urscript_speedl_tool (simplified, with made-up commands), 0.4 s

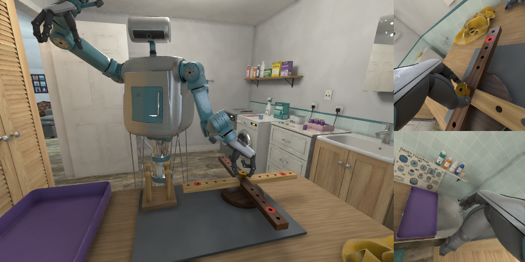R -450 -139 643, 0 100 0, -35 0 -94, 96, tips 15 -12 123, 21 106 124, 4 106 125. L 180 327 615, 1 100 0, -94 1 35, 20, tips 15 -23 125, 15 -71 125, 6 -44 74. Base. Camera 431, 0 25 97, 100 0 0

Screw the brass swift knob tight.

right: speedl(in_tool([0.000, 0.000, 0.000, 0.00, 0.00, 0.00]), a=5)
right: rq_move(0)
right: set_thumb([0.000, 0.000, 0.000])
right: set_index([0.000, 0.000, 0.000])
right: set_middle([0.000, 0.000, 0.000])
left: speedl(in_tool([0.000, -0.001, 0.001, 0.00, 0.01, 1.77]), a=5)
left: rq_move(250)
left: set_thumb([0.004, -0.041, -0.011])
left: set_index([0.005, 0.034, -0.011])
left: set_middle([0.000, 0.001, -0.005])
set_base([0.000, 0.000, 0.000])
